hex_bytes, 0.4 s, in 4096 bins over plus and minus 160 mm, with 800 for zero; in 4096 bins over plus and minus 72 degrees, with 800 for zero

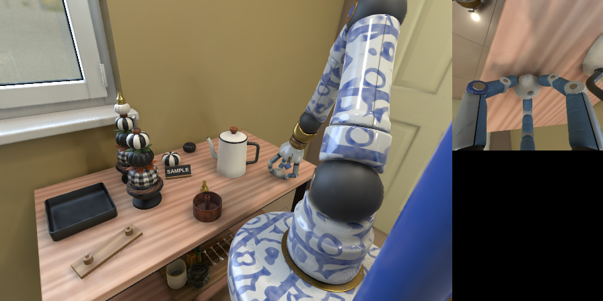R 231 474 733, -21 94 26, -58 -34 74, 41, tips 0 -29 145, 25 14 145, -25 14 145. Base. Camera 1258, 2 47 88, 100 -4 0

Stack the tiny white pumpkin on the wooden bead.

80A96C56480C8157BCD09800800800800800800800800800800800800
